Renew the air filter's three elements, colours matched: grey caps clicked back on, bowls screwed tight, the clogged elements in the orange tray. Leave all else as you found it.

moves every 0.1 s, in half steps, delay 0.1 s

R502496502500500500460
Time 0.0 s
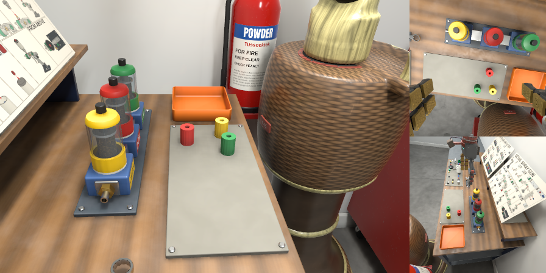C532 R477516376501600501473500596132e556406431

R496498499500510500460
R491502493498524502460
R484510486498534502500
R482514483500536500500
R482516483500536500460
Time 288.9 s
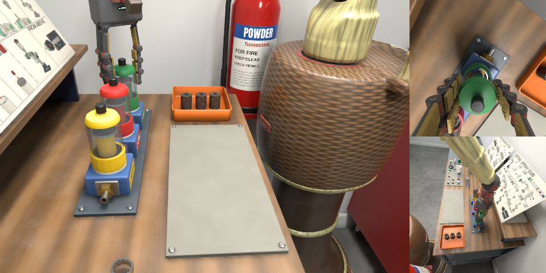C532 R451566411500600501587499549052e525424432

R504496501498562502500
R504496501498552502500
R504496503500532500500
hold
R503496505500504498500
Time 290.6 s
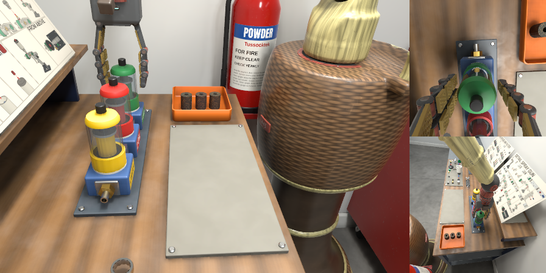C532 R451566410500600500600500507067e526424432

R502462502500470500540
R502432502500464500540
R506414503500464500540
R508406501500464500540
R517412494500464498540
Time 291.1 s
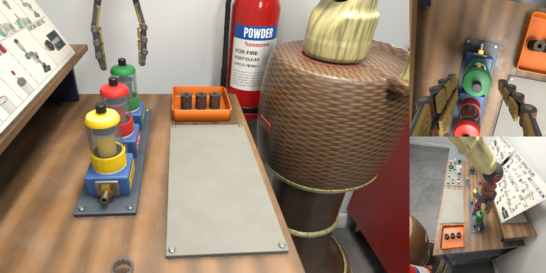C532 R452551410499600500594501534071e532419434

R539422481500464498540
R561432470500464498540
R578446463500464498540
R580460463500464500533
R563476471500466498500
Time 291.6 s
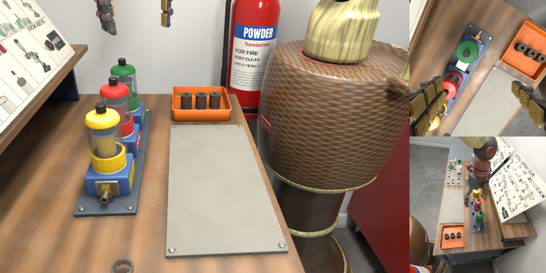C532 R465534403499600500578501563113e548411436

R541486482500468498500
R517494492500478498500
hold
R501498504498500498500
hold
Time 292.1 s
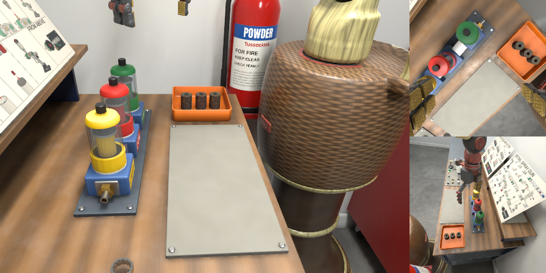C532 R472532400500600500564500576132e555409436

hold
hold
hold
hold
hold
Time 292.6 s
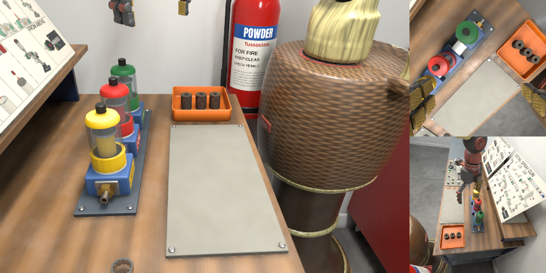C532 R472532400500600500565500576132e555409436

hold
hold
hold
hold
hold
